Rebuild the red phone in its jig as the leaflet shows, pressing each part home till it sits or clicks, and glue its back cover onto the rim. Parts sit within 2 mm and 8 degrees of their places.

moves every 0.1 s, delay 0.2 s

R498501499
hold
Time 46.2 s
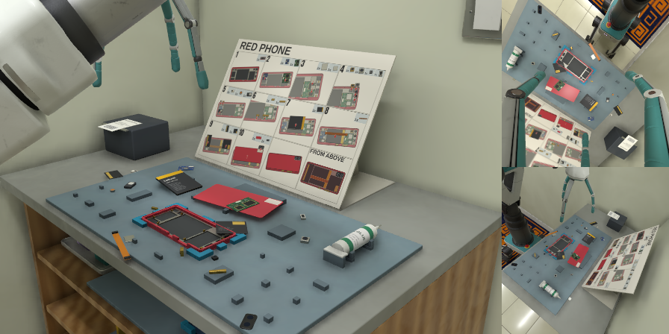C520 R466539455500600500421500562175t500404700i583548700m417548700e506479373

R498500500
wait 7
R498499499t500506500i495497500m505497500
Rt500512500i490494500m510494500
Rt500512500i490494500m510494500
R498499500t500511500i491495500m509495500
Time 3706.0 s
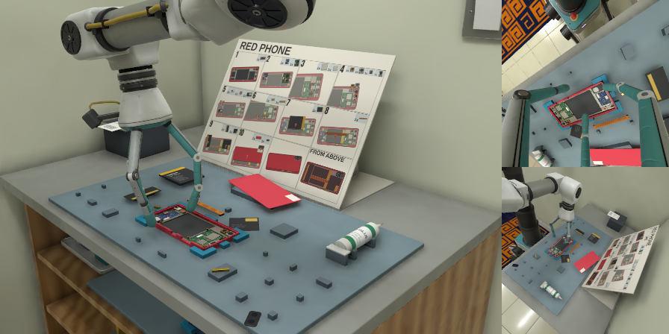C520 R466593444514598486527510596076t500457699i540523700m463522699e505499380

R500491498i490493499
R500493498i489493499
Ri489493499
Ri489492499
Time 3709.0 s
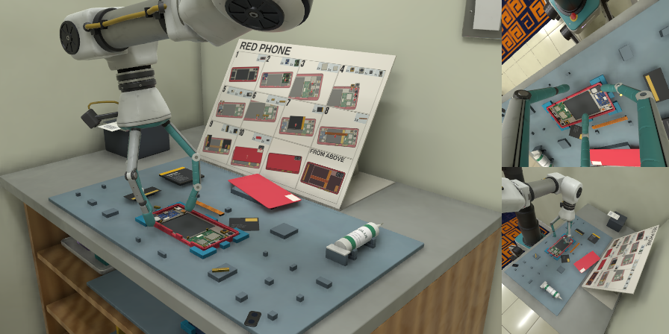C520 R465593445514598486527510596073t500457699i536521699m463522699e505499381

hold
R500500498i488492498
R500499498
R500497498i489493498e502494502
R501497498
hold
Ri490493498
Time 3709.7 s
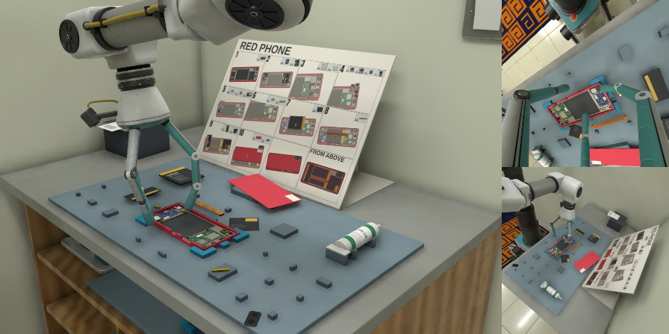C520 R465592445514598486527510596072t500457699i536521700m463522699e505499381

R500500498
Ri490494498
Ri491494498
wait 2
R500502498
R500504498i492494498
R501504499
R502502500
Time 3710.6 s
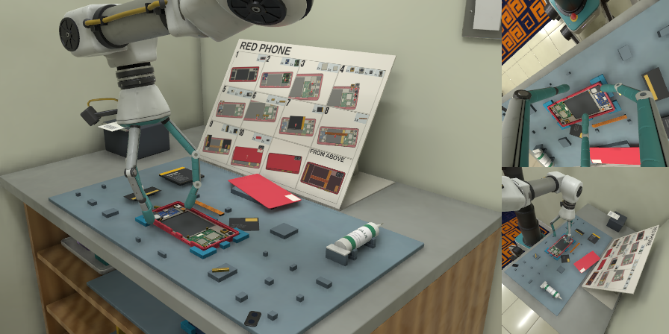C520 R465592445515598486527510596073t500457699i536521699m463522699e505498382

R503501501i492495499
R503500501
R502501501
hold
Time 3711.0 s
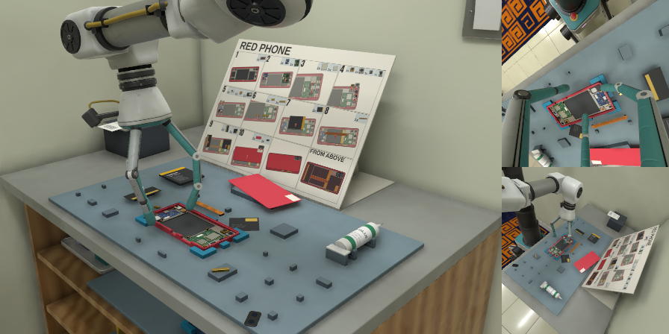C520 R466593445515598485527510596073t500457699i537520699m463522699e505498382

Ri490497499
Ri490498499
R501500499
Ri493499500
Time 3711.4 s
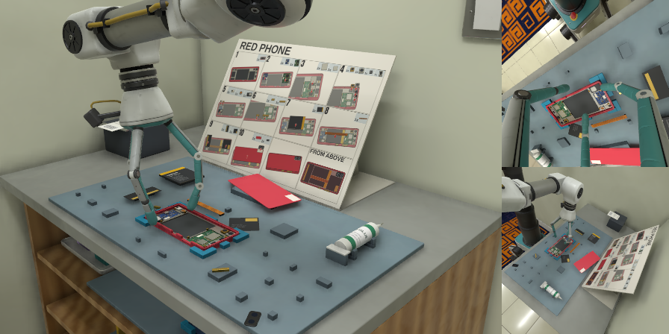C520 R466593445514598485527510596073t500457699i538519699m463522699e505498382

Ri506503501
Ri508504501
hold
Ri503501500
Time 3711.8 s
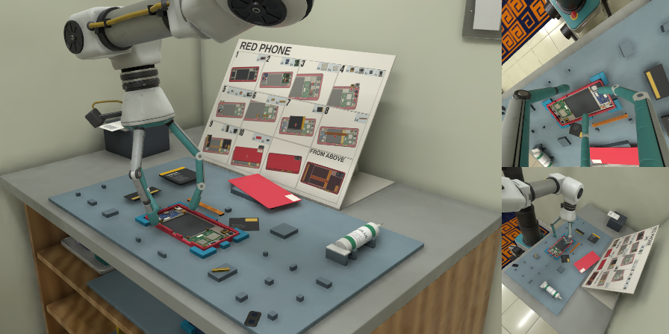C520 R467593445515598485528510596069t500457699i531519699m463522699e505498382

R498500501
hold
hold
hold
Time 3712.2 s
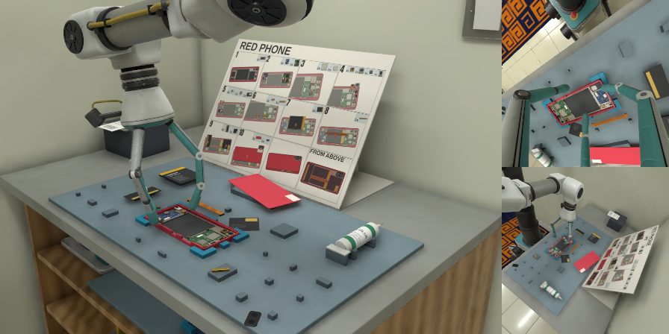C520 R467593445515598485527510596073t500457699i537522699m463522699e505498382

hold
R499500500
R500500500
R501499500
R500498500
R500497500
R499497500
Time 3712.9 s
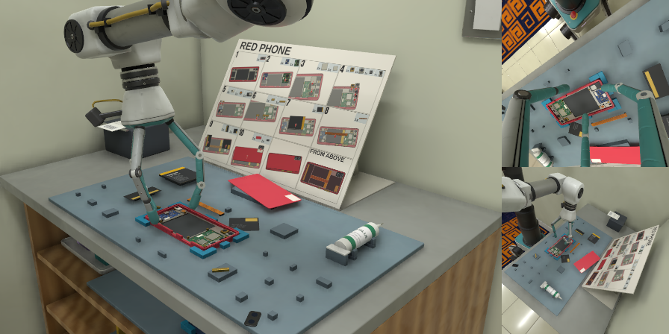C520 R467593445515598485528510596073t500457699i537522699m463522699e505498382

hold
R499499500
hold
hold
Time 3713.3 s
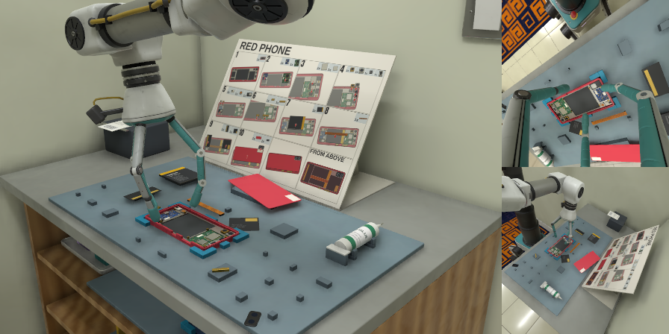C520 R468592445515598485528510596073t500457699i537522699m463522699e505498382

hold
R495497501
R491494503
R488492504
R488492504
hold
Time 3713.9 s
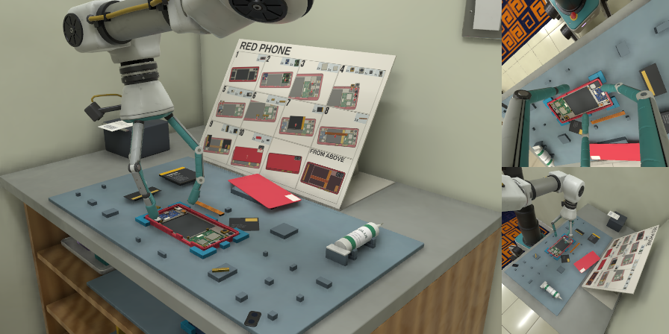C520 R466590446515598485527510596073t500457699i537522699m463522699e505497383

hold
hold
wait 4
R498501501502499500500t500507485i495497485m506497485
R498502503506499501500t500512470i490494470m510494470
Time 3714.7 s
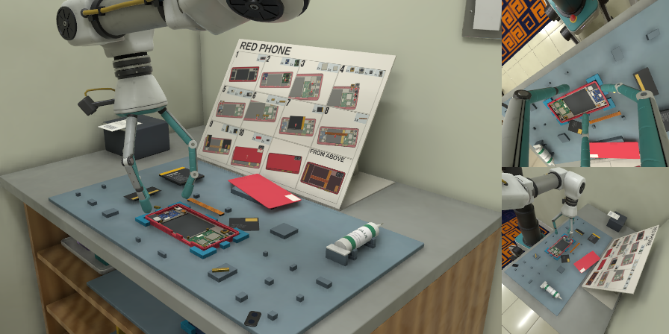C520 R464588447515598485528510596073t500457699i537522699m463522699e504497384

R499504506511499502500t500512472i490494472m509494472
R499505509516499504500t500501499i499499499m501499499
R500506511519499504500t500504498i496498498m504498498
R499506511521499504500t500499499i501501499m499501499
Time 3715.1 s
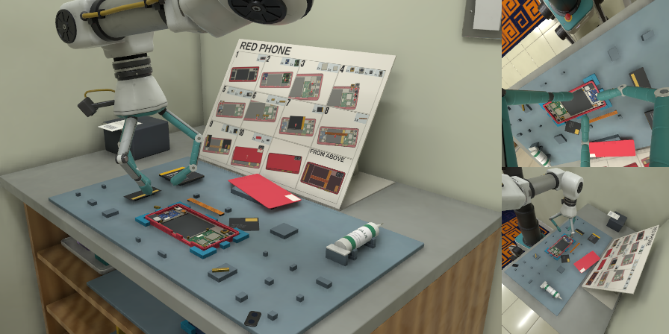C520 R464589449514599493527504596046t500470670i525515670m474514670e505498382

R499506510519499504500t500502494i497499494m503499494
R498505508516499503500t500503498i497498498m504498498
R499504506512499502500t500506497i493496497m507496497
R498504504508499501500i495497497m505497497
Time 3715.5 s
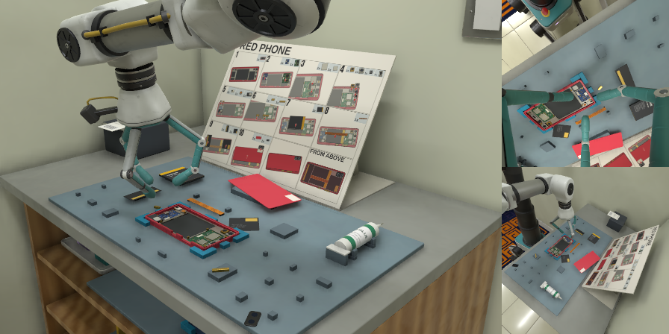C520 R464591454508599514526484595044t500471670i524514671m476514671e507500371

R499507502t500500498i501500498m498501498
R498513501t500496499i506503499m494503499
R499520500e498504501
R498523500i503502500
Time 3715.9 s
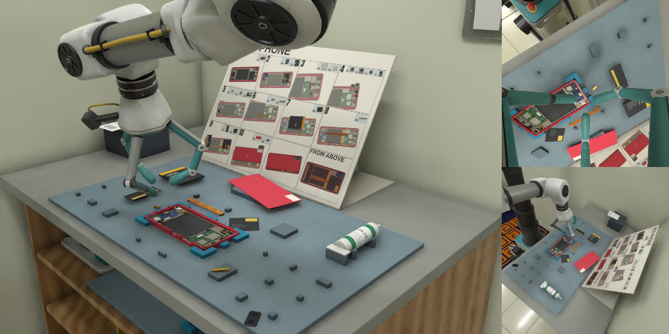C520 R464592456507597523525476594035t500475667i520512668m479512667e507501365

R499521500
R498516499
R498511499
R498508499
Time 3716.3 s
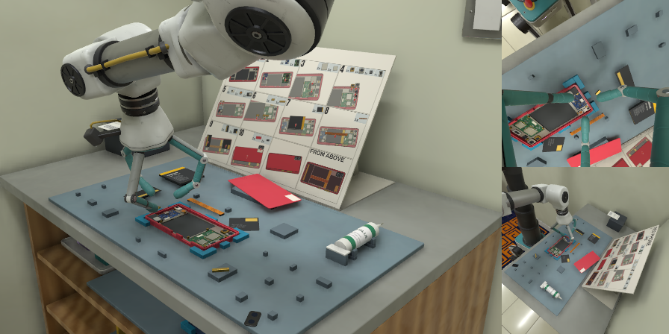C520 R464599456507597523525476594044t500472667i525514667m475514667e506503365

R499507500
R499506500
R499505500
Rt500499501
